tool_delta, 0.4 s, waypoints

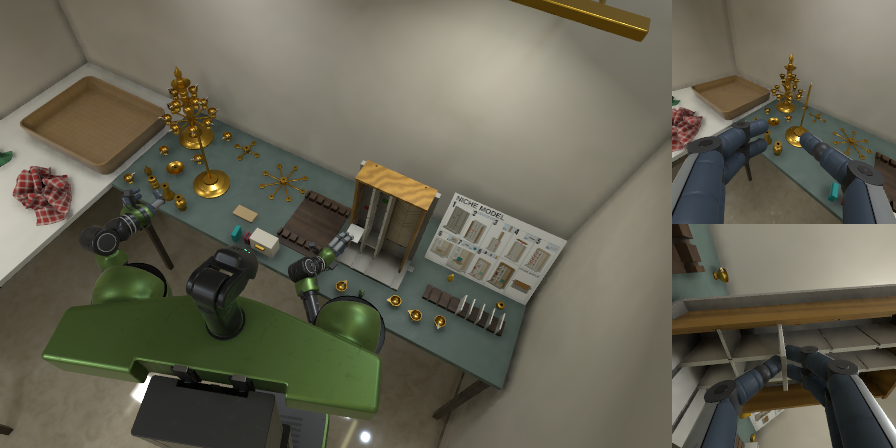R 127 1295 814, 68 -7 73, -6 -100 -4, 0, tips 0 -9 144, 12 8 146, -12 7 146. L -513 1055 797, -12 35 93, 99 0 13, 34, tips 0 26 145, 12 -25 147, -12 -25 146. Base. Camera 2276, 5 83 56, 100 -6 0

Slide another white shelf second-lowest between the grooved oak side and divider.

R501500502500500500500t500520490i500484492m500481490 L500500500500500500499t500500500i500500500m500500500 B500500500
